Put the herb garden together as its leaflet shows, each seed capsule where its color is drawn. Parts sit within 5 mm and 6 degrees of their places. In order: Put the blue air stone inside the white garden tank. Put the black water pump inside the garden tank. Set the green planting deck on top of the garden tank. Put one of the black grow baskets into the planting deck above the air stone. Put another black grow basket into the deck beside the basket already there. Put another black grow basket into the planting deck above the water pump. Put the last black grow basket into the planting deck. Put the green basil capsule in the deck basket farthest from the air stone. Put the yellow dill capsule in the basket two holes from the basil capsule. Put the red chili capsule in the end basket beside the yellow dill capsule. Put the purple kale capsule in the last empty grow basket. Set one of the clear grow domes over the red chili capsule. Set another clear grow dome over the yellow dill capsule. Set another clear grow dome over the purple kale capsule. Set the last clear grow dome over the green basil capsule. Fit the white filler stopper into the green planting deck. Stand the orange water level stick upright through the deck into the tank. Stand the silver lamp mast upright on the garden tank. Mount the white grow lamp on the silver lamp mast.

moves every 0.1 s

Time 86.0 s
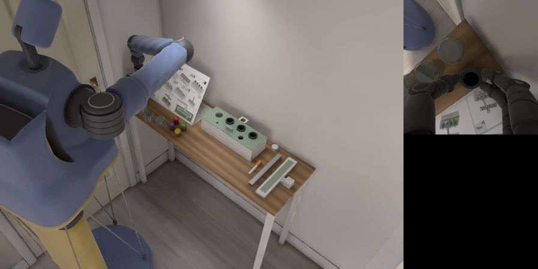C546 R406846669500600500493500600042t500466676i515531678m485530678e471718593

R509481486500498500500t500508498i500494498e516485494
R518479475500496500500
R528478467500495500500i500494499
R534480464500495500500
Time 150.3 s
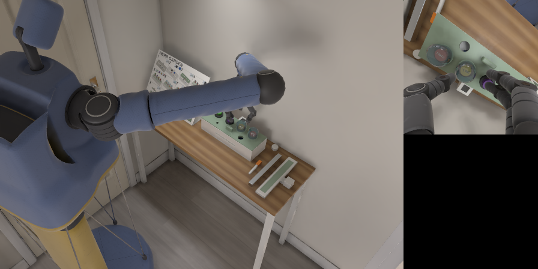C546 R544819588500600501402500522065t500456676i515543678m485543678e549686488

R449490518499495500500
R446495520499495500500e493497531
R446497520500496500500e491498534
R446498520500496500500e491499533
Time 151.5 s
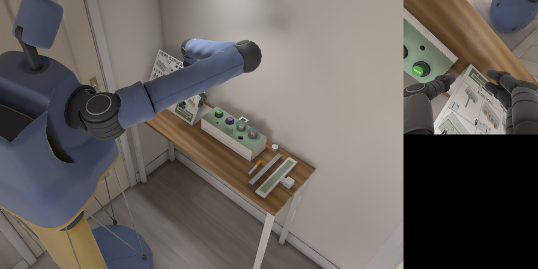C546 R476820615500600500400500503065t500456676i515544678m485543678e531686538

R446505520501496500500e476508540
R447505520501497500500e475508538
R447506519500496500500e472509539
R448508519500496501500e470509538
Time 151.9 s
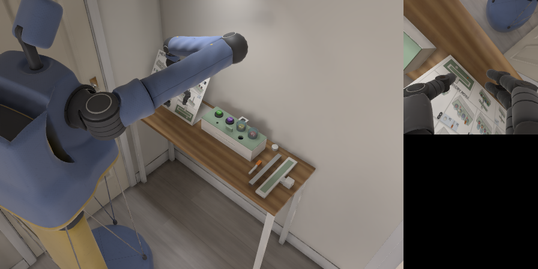C546 R457822623501600500400501499065t500456676i515544678m485543678e522688551

R447508519500496501500e468511538
R447508519500496500500e467512537
R447509519501496500500e466514535
R448511519501496500500e464514534
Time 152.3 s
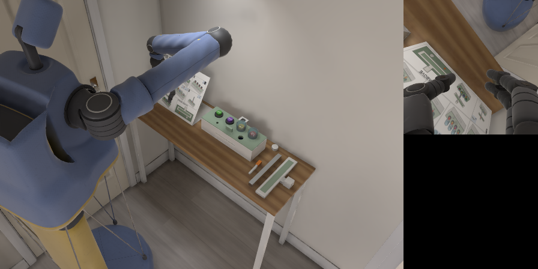C546 R436826632500600500400500493065t500456676i515544678m485543678e508692567

R448512519500496500500e461515534
R448514519500496500500e461515532
R452517517501496500500
R458519515501496500500
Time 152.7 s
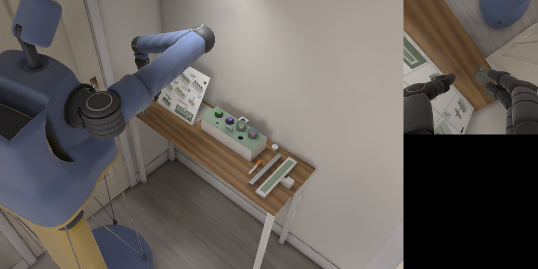C546 R415833641500600500401500487065t500456676i515544678m485543678e491698582

R471519510500496500500
R484514505
R493508501501499501500
R497503500
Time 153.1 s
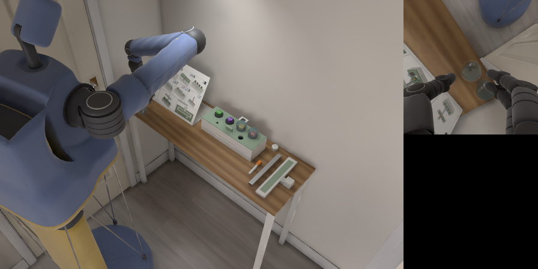C546 R407840644500600499401500483065t500456676i515544678m485543678e484703586

R499500500
hold
R498500500
hold
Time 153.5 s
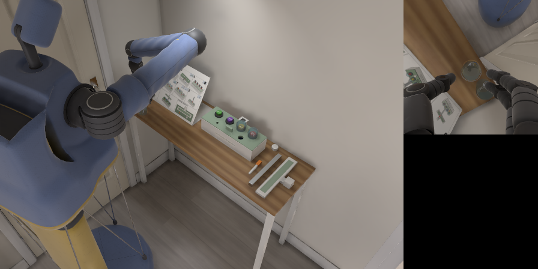C546 R407840644500600500401500483065t500456676i515544678m485543678e485704586

hold
hold
R499504498500499499500
R499510497
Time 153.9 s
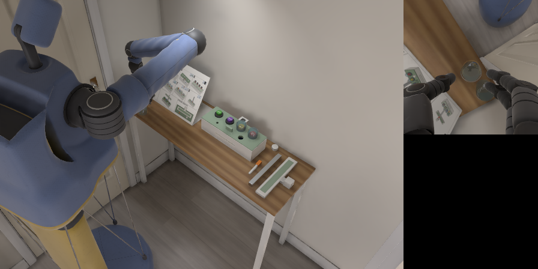C546 R407841643500600500402500482065t500456676i515544678m485543678e484704586

R499517497
R500520498t500504500i500496500m500496500e496512502
R500518499t500505500i500495500e496511502
R499512500m500495500
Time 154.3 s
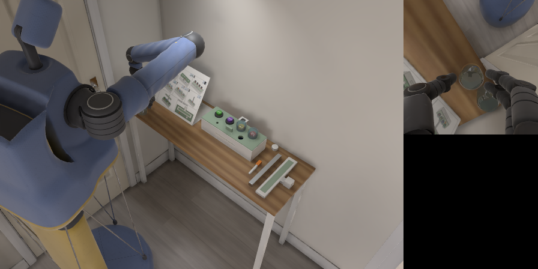C546 R407850643500600500402500482058t500460676i515540678m485540678e483709587

R499506500t500505500i500495500m500496500
Rt500505500i500495500m500496500
Rt500505500i500495500m500496500
Rt500505500i500495500m500496500
Rt500499500i500501500m500496500
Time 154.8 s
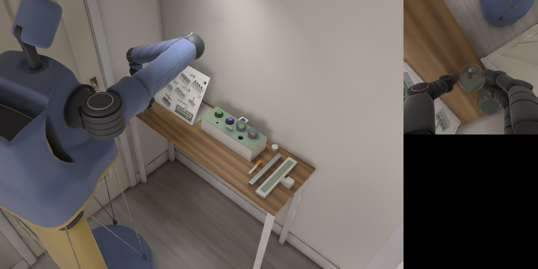C546 R407850643500600500402500482050t500464677i515536678m485536678e483710587

Rt500502500i500498500m500499500
R499498499t500505498i500496499m500497499
R499493499t500510498i500494499m500496499
R503486498500501500500t500509498
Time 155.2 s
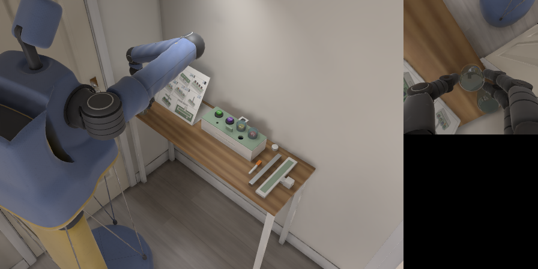C546 R407849643500600500402500482048t500465676i515535678m485536678e483709587

R516480494500503500500i500494499m500494500
R531477490500504500500i500493499m500494499
R542477486500505500500e536483477
R548479484500505500500
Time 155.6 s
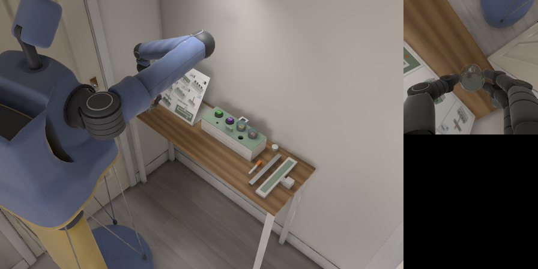C546 R421840638500600501401500489047t500465676i515535678m485535678e494703580

R550480483500505500500
R549482483499504500500e537486469
R550482484499504500500e535484468
R550482484499505499500e532486468
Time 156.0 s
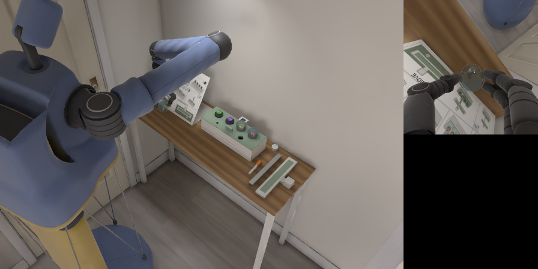C546 R443833631500600500400500495047t500465676i515535678m485535678e510696566

R551483483500505499500e534488464
R550484483500504500500e531489464
R552483483500504500500e530487462
R550485483499504499500
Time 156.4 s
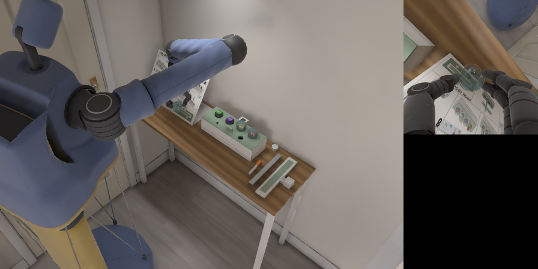C546 R467826622500600500400500502047t500465676i515535678m485535678e526689546

R551484483499504499500
R551485483500505500500
R551486483500505500500e524492460
R551486483500504499500e519492465
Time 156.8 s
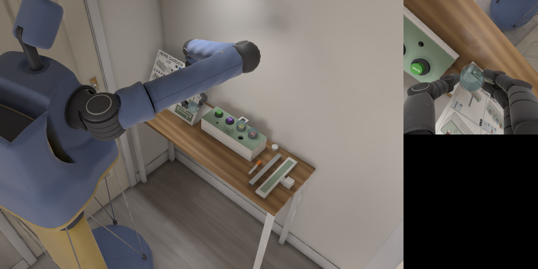C546 R486821616500600501400500508047t500465676i515535678m485535678e534687533

R551486483499504499500e517492466
R551488483499504500500e516494465
R551488483500505500500
R551489483500505499500
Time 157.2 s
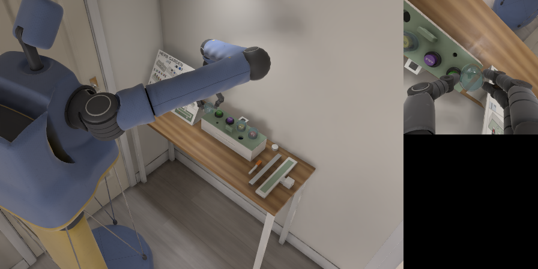C546 R508816608500600500401499514047t500465676i515535678m485535678e541683517

R552492482500505499500
R552494483500505499500e510500472
R547499484500505499500e508500476
R539504487500504499500
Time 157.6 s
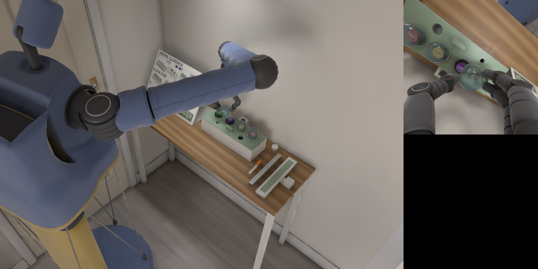C546 R529815601500600500402500521047t500465676i515535678m485535678e545683504

R525508491500503499500
R513508496500502499500
R503505499
hold
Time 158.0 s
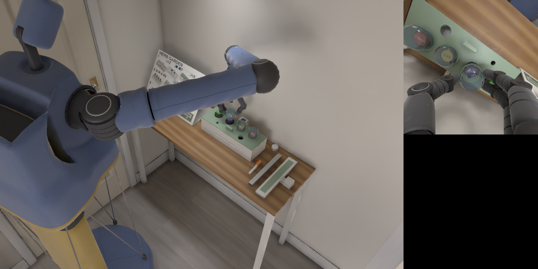C546 R535819599500600500403500523047t500465676i515535678m485535678e546685501

R498499499
R498499499500501500500
hold
hold
hold
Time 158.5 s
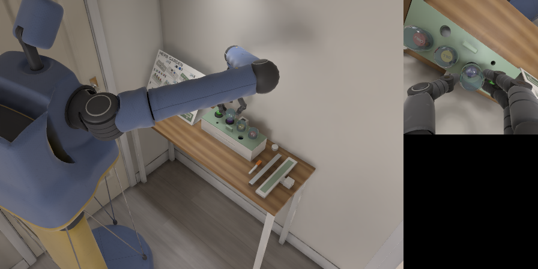C546 R535819599500600500403500524047t500465676i515535678m485535678e546685501

R498504499
R497511499
R498517499
R499518500
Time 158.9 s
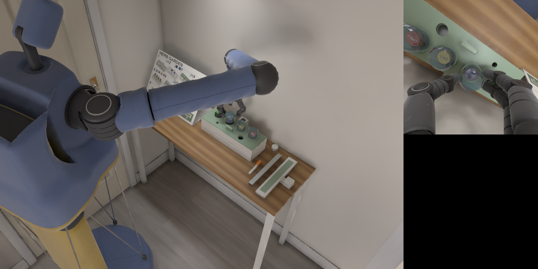C546 R535825599500600500403500524047t500465676i515535678m485535678e546689503

R499514500
R498509499e500504502
R498503499501500500500
hold
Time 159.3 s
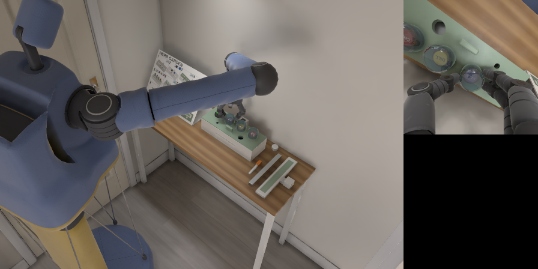C546 R535828599500600501403500524047t500465676i515534678m485535678e546690503

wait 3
Rt500503499i500497499m500497499
Rt500499500i500499500m500500501
Rt500498500i500502500m500502500
R499499499t500498500i500503500m500503500
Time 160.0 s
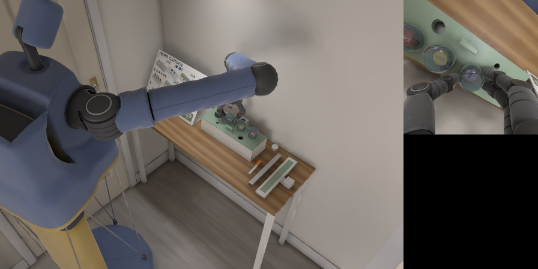C546 R535828599500600501403500524049t500463676i515535678m485536678e546690503

Rt500497500i500504500m500504500
Rt500494500i500506500m500506500
Rm500504500
Ri500503500
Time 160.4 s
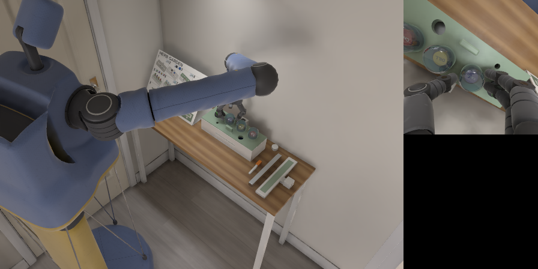C546 R535828599500600501403500524060t500459676i515540678m485541678e546690503

hold
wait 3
R499494500
R498486500
R493478501500499500500t500498500i500502500m500502500
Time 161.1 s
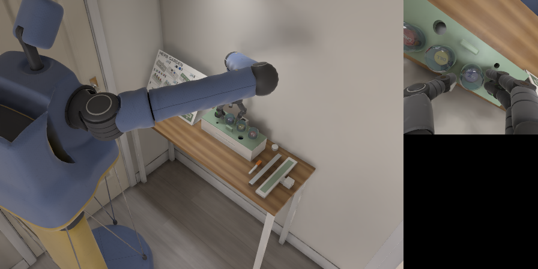C546 R535826599500600501403500524062t500457676i515541678m485541678e546689502

R485474504501498500500
R473476509i500502500
R459482514502498500500e494492516
R449490518502498500500
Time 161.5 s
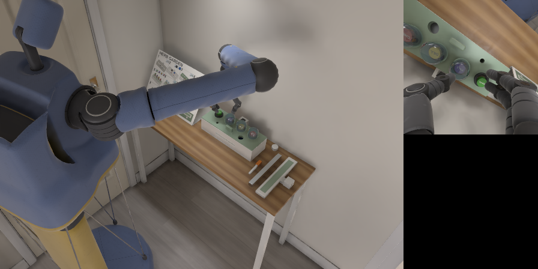C546 R524817603500600503402499522065t500456676i515543678m485543678e545685504

R446494519502498500500
R445497519502498500500
R446499519502498500500e489501530
R447501519502498500500e486502534
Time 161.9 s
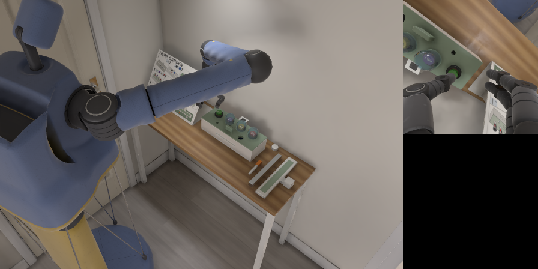C546 R503816612501600506402500519065t500456676i515543678m485543678e541684516

R447501519502498500500e486504533
R447502518502498501500e484506534
R446502518502498501500
R446504518502498500500
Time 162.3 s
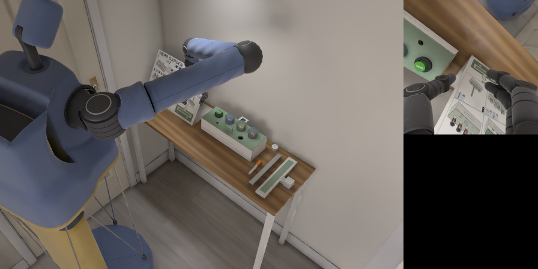C546 R481818620500600508401499516065t500456676i515543678m485543678e534685531

R446504519502498500500e480508535
R447504519502498500500e477506536
R446505519502498500500e476508536
R446506519502498500500e474510537
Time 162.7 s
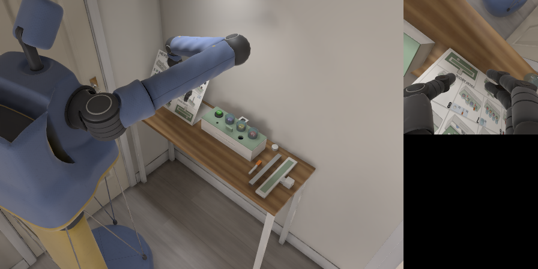C546 R459820629501599511401499514065t500456676i515543678m485543678e525688548

R446506519502498500500e472509536
R448507518503498500500
R447508517503498500500
R447507518502498500500
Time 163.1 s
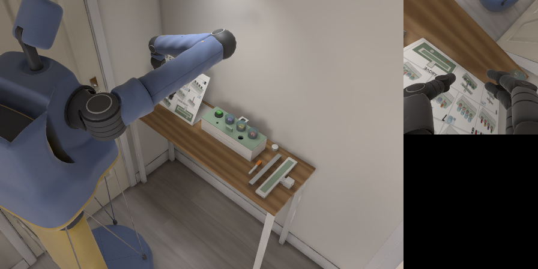C546 R437824638501599514401499511065t500456676i515543678m485543678e512692563

R447508519502498500500e463511535
R448510518502498500500e462510533
R447511518503497500500
R448513518
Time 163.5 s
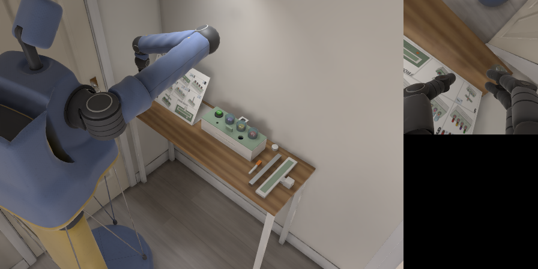C546 R415828646500599516400499507065t500456676i515543678m485543678e496696578

R450514518503498499500
R452517516503498499500
R458519514503498500500
R470518509502498500500e475513515
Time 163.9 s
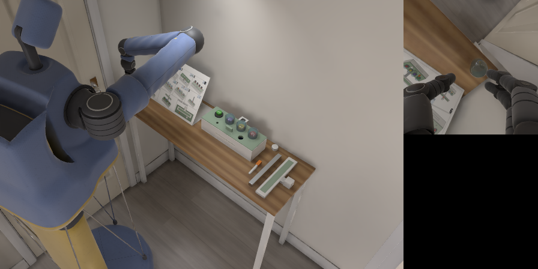C546 R396835654501598519400500505065t500456676i515543678m485543678e481704589

R483514505
R494507502
R498504500501500500500
hold
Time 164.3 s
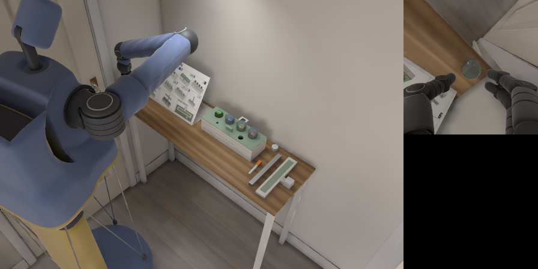C546 R392840656501598520400500504065t500456676i515543678m485543678e476706591

R499500499
hold
hold
R499505500
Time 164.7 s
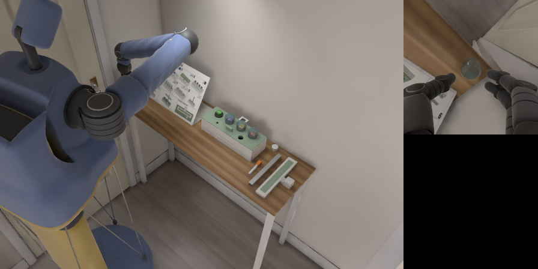C546 R392840656501598520400500503065t500456676i515543678m485543678e476706591

R500511500501500500500
R500517500
R500518500t500504500i500496500m500496500
R499518500t500505500i500495500m500495500
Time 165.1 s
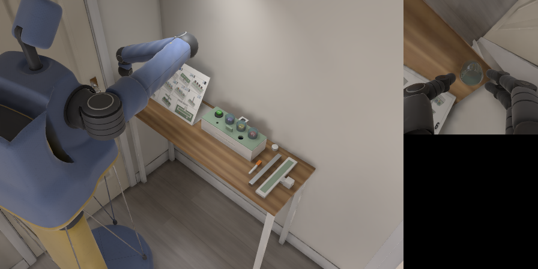C546 R392848656501598521400500504062t500457676i515542678m485542678e476711591

R498513499
R499507500t500505500i500495500m500495500
Rt500504500i500495500m500495500
Rt500504500i500495500m500495500
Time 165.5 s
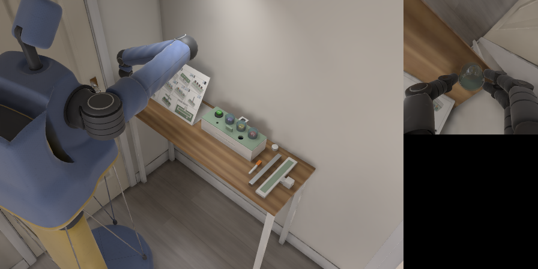C546 R392851656501598521400500503052t500462676i515536678m485536678e475714591

Rt500501500i500495500m500495500
Rt500501500i500499500m500499500
Rt500505499i500498499m500498499
R499497499t500508498i500496499m500497499
R499491499t500509498i500495499m500495499
R501482496i500494499m500494499e506488498
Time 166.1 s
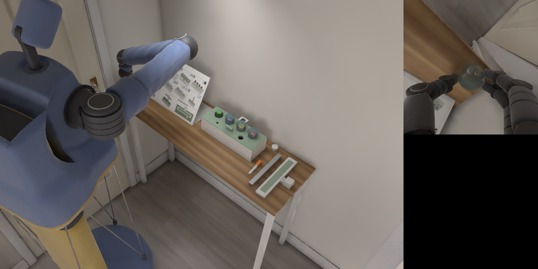C546 R392850656501598521400500503049t500464676i515535678m485535678e476714591

R511474487e516480493
R523469478e530478485
R533472471i500494499
R540476469e543481474
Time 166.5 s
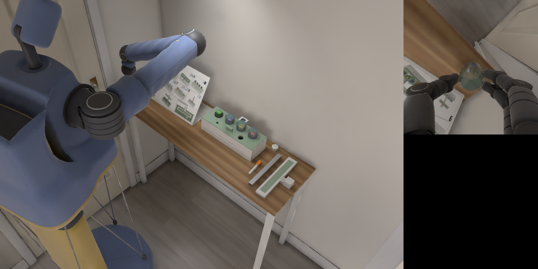C546 R401838648501598522400500504048t500464676i515535678m485535678e487705585

R544480470e543481471
R545482472499501500500e543484468
R547485473e543486465
R548485476e542488463
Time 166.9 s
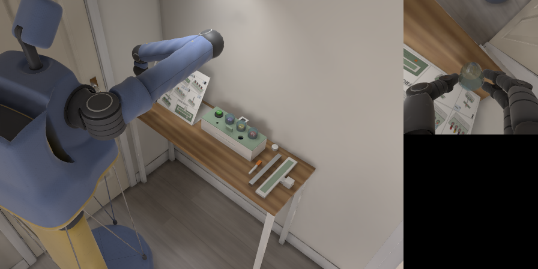C546 R420831635501598522400500504048t500464676i515535678m485535678e505697571

R549487477e541488460
R550487479e539490459
R551488480e538490456
R551488482e535491456
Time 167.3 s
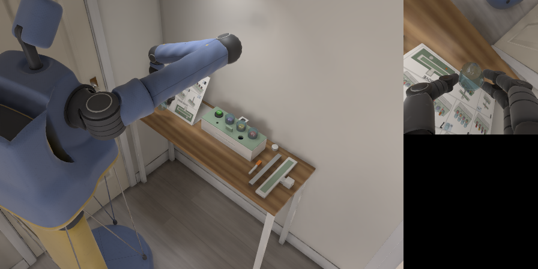C546 R442826626501598521400500504048t500464676i515535678m485535678e521692553

R552491483e532494456
R553489486500501500500e530493455
R553491487e528495454
R553491488e525496455
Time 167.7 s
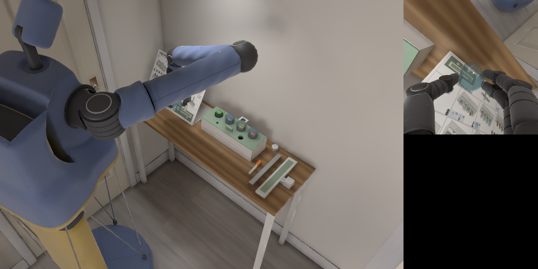C546 R464822619500598521400499505048t500464676i515535678m485535678e533688534

R554491489e523496455
R555492490500501499500e519497459
R555492492e516498462
R554492494e514498464
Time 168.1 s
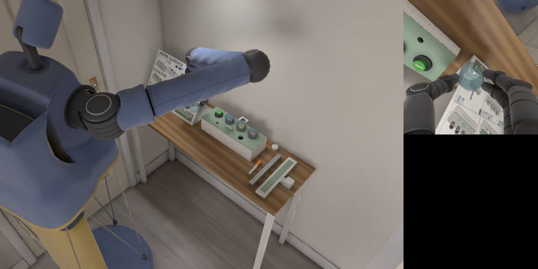C546 R488820615501598521400500506048t500464676i515535678m485535678e542686516

R555494495e512500467
R555495496e510502471
R551497498500501499500e508502476
R544499500e505505485
